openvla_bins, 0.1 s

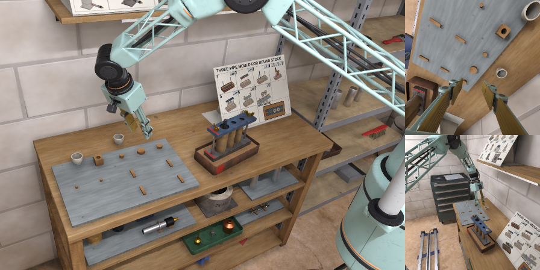R -237 -22 1363, 13 58 80, -82 -40 42, 62. Camera 947, 11 -80 -59

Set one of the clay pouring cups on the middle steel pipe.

113 127 137 130 121 120 90
